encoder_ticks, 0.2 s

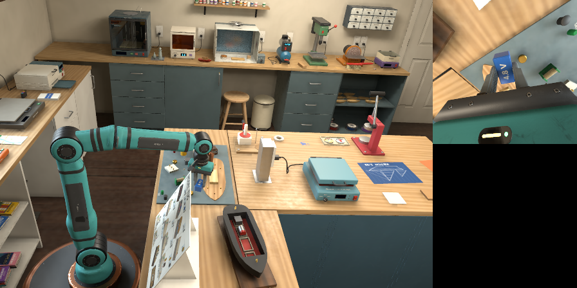R joints -13 -7 106 1 81 -60, 570 116 108, 0 1 -100, -95 30 1, 31. Base. Camera 537 -1240 1127, 6 86 -51, 100 -4 6
1905,1968,3256,2054,2967,1366,31,0,0,2048

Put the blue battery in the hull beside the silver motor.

1958,2022,3177,2047,2990,1251,23,0,0,2048
